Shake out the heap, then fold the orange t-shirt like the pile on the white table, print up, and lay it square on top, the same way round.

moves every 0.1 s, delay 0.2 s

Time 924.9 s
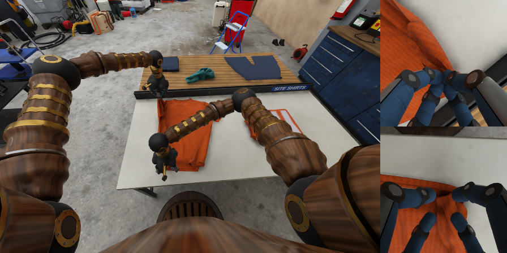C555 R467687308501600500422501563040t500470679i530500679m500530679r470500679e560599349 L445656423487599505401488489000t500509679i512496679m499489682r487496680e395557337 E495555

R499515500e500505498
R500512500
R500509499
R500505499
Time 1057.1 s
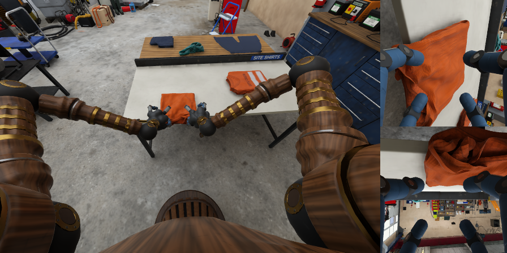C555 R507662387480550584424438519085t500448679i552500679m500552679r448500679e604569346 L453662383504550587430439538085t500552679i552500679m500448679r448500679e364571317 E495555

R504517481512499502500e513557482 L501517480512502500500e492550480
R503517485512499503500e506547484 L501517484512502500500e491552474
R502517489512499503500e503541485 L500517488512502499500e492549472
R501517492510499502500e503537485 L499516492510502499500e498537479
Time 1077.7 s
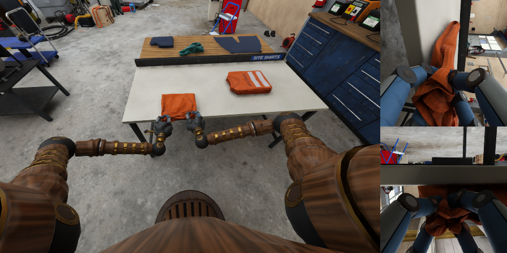C555 R503679399481528594427432505011t500489678i517501678m498519678r486503678e610613329 L455680393501521598429431516005t500511679i517498680m502487681r488501680e365617300 E495555

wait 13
R500498499 L500498499
R500494500499500500500 L500493500498500500500
R500490501498501500500 L499488501496500499500
R500488502498501501500 L499486502496500499500e494484506
R500488501498500501500 L499485502496501499500
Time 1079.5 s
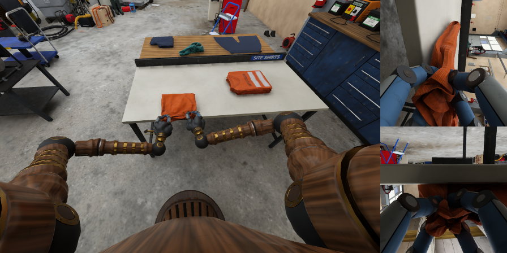C555 R503677399481529594427432506011t500489678i517501678m498519678r486503678e610612330 L455678393501523597429432517005t500511679i517498680m502487681r488501680e364615300 E495555

R500487502498500501500 L499485502495501499500
R500486503498501501500e501490505 L499485502495500499500
R500486502498501501500 L499484503496500499500
R500486502497500500500 L500484503496500499500
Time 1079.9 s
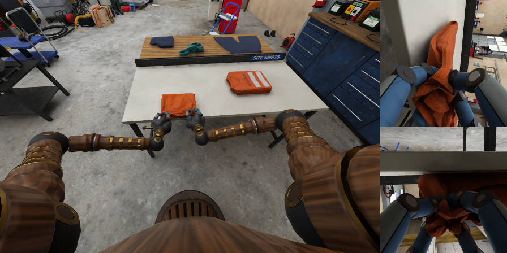C555 R503673400482531593428431509011t500489678i517501678m498519678r486503678e611610330 L455673394503529596428434522005t500511679i517498680m502487681r488501680e362609302 E495555

R500485503496500500500 L499483503495500499500
R500484504495500500500 L500483503494500500500
R500484504494500500500 L499483504493500500500
R500483505493500499500e502480508 L500482505493501499500
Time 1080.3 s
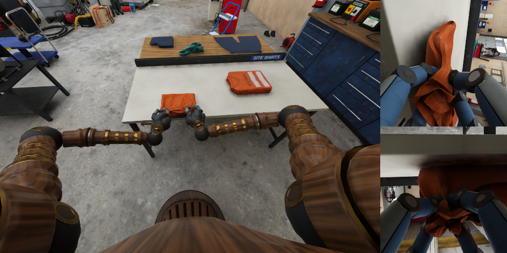C555 R503667401482536591428431513011t500489678i517501678m498519678r487503678e613604332 L455666396503536593427437527004t500511679i517498680m502487681r488501680e360601304 E495555

R500482505493500499500e501478509 L499481506494501500500
R500482505494500499500m502459469e501478508 L499481505494500500500
R500482505494500500500 L499481505493500499500
R500481506493500500500 L499481506493500499500
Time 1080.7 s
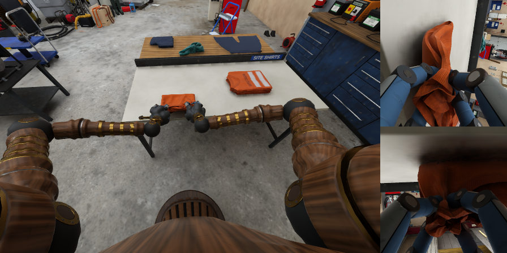C555 R503660404482546587428434520011t500489678i517501678m498519678r487503678e614595335 L455659398503546589427440533004t500510679i517498680m502486681r488501680e358591307 E495555

R500481506493500499500 L500481506494500500500
R500481506494500499500 L500482506494500500500
R501482506494500499500e500477506 L499482506493500500500
R501482506493500500500e498477506 L499481506493500500500t500469477
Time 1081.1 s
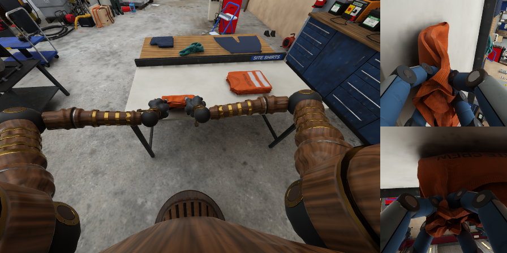C555 R502653406483553583427436526010t500489678i517501678m498519678r487503678e614589337 L454652401504553585426444538004t500510679i518498680m502486681r488501680e358583309 E495555

R500482506493500500500e499478505 L499482505494500499500
R500483505493500499500 L499483505494500499500
R500483505493500499500 L499483506493501500500
R500484506493500499500 L500483505492501500500
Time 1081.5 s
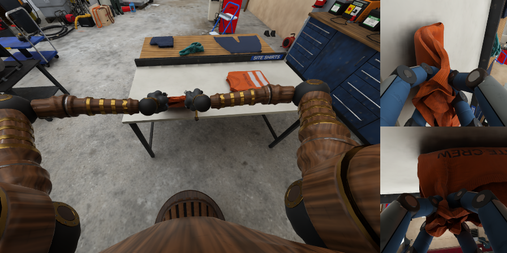C555 R502645409483562576427440533010t500489678i517501678m498519678r487503678e614577340 L454644404504562578425450544004t500510679i518498680m502486681r488501680e358570312 E495555

R500484506492500499500e497490503 L500483505492500499500e505472506
R500484506492500499500e494479505 L499483506492500499500
R501484506492500500500e493475505 L499483506492500500500
R500483506492500500500e494479504 L499483506492500499500
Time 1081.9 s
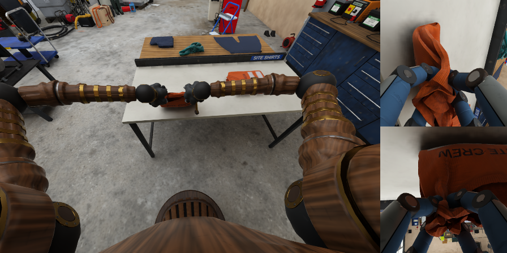C555 R502639411484571569426445539010t500489678i517501678m498518678r487503678e613569341 L454638406505571571425456550004t500510679i518498680m502486681r488501680e360558314 E495555

R501484506492500499500 L499484506492500499500
R500485506492500499500 L499484506492500499500
R500485506492500499500 L499484506492501500500
R500485505492500499500 L499485505492501500500
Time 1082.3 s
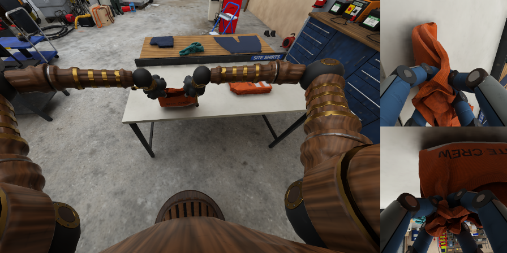C555 R502632414485579560426451546010t500489678i517501678m498518678r487503678e611560342 L453631409505579561425463554004t500510679i518498680m502486681r488501680e362548315 E495555

R501485505492500499500 L499485505492500499500
R501485505492500499500 L499485505492500499500
R501487505492500499500e490490504 L499485505492500500500e510491507
R501487504492501500500e489490504 L500487504492500500500e510491507
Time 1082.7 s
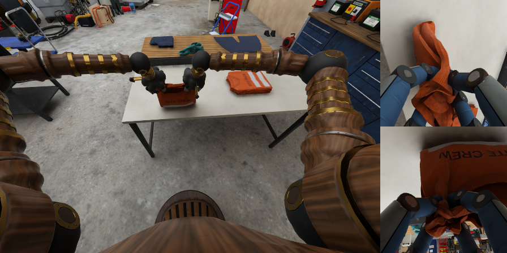C555 R501626416486586549425458551010t500489678i517501678m498518678r487503678e608555344 L453625412506586551425471559004t500510679i518498680m502486681r488501680e365543317 E495555

R501487503492501499500 L500487503492500499500e510494507
R501488503492500499500r540497467 L499487502492500499500e510496507
R500489502493500499500 L499488502493500500500
R500490502493500499500 L500490502493500500500
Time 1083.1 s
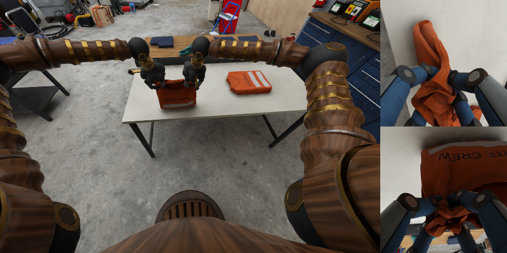C555 R501621418487591539425465556010t500489678i517501678m498518678r487503678e604551345 L453620413507591540424479562004t500510679i518498680m502486681r488501680e369539319 E495555

R501490502493500499500 L500490501493500499500
R501491501494500500500 L500490501493500499500
R500491500494500500500 L499491501493500500500
R500491501493500499500 L499491501493500500500
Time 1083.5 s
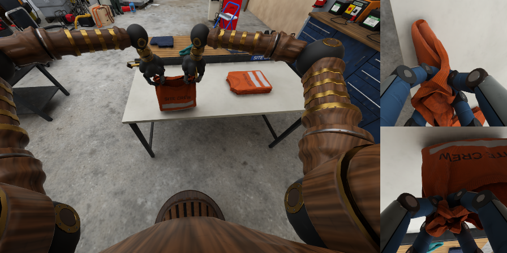C555 R501618419487595530425471559010t500489678i517501678m498518678r487503678e602549346 L453616414508595532424485563004t500510679i518498680m502486681r488501680e371538320 E495555

R501490501493500499500 L500490501494500499500
R501490500494500499500 L500489500494501499500
R501490499495500499500e488496504 L500489499495501500500e511498507
R501489499496500500500e489495503 L500488499496500500500e510496506
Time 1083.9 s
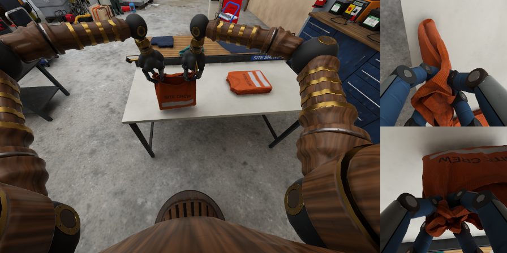C555 R501614419488597519424478562010t500489678i517501678m498518678r487503678e597548348 L453612415509597520424494565004t500510679i518498680m502486681r488501680e376538323 E495555

R501488499497500500500 L500487498497500500500
R501487498497500499500 L500487498497500500500
R500487498497500499500 L501487499497500499500
R500487498497500500500 L500486499497500499500
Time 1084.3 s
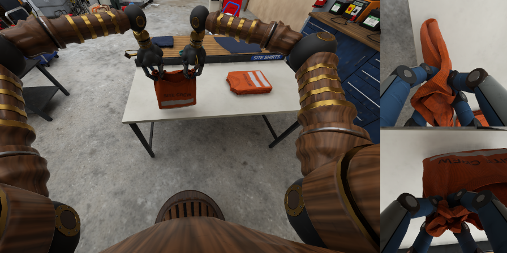C555 R501609419488598513424483563010t500489678i517501678m498518678r487503678e594546348 L453608414509598515424497565004t500510679i518498680m502486681r488501680e378536325 E495555

R501486498496500500500 L500486498497500500500
R502485498496500499500 L500486497496500500500
R501485497497501500500 L500485497496500500500e511494505
R501487497497501500500 L500486497497500500500e510495505
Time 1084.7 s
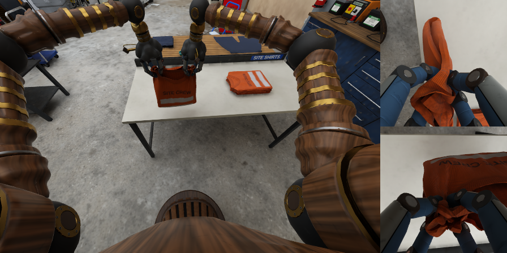C555 R501604418488599508424486563010t500489678i517501678m498518678r487503678e592544349 L453603414510599511424501565004t500510679i518498680m502486681r488501680e380535325 E495555

R501491498 L500490497
L500496498
hold
hold
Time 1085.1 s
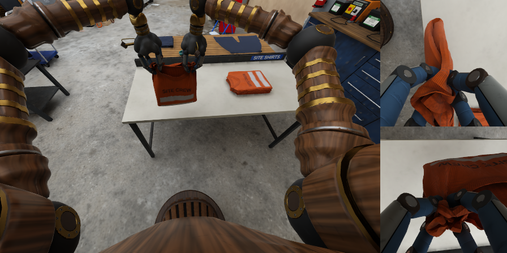C555 R501599418489599504425488565010t500489678i517501678m498518678r487503678e590542349 L453598413510599506424504565004t500510679i518498680m502486681r488501680e382532326 E495555

hold
R501499498
hold
hold
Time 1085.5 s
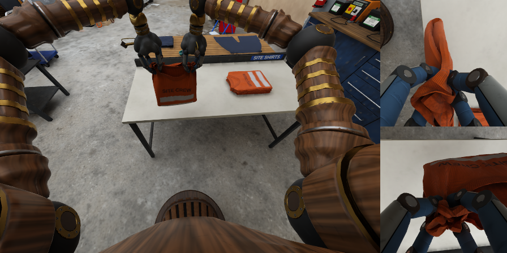C555 R501599417489599504425489565010t500489678i517501678m498518678r487503678e590542349 L453598413510599506424503565004t500510679i518498680m502486681r488501680e382532326 E495555

hold
hold
hold
hold
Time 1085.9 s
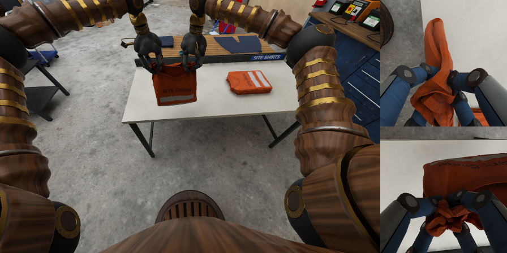C555 R501599417489599505425489565010t500489678i517501678m498518678r487503678e590542349 L453598413510599506424503565004t500510679i518498680m502486681r488501680e382532326 E495555

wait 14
R501495499e495496501 L500495499e504499503
R501487499e495488501 L500487499e504492503
R501480498e495484502 L500480498e504486504
R501479498e495483502 L500479497e504484504
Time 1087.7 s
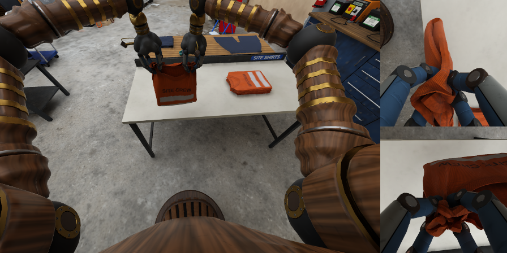C555 R501599417489599504425489565010t500489678i517501678m498518678r487503678e590542348 L453597414510599506424504565004t500510679i518498680m502486681r488501680e382532325 E495555

R501483498e495486502 L500483498e504487504
R501491499e495494502 L500491499e504495505
Le504501504
hold
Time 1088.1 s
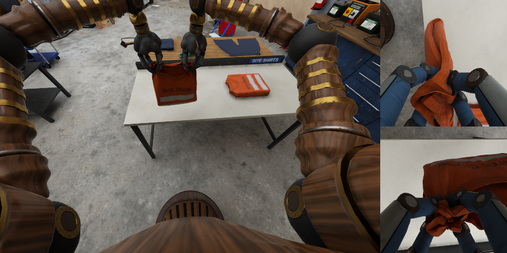C555 R501599418489599505425489565010t500489678i517501678m498518678r487503678e590541349 L453598414510599506424503565004t500510679i518498680m502486681r488501680e382532326 E495555

hold
hold
hold
B501498500
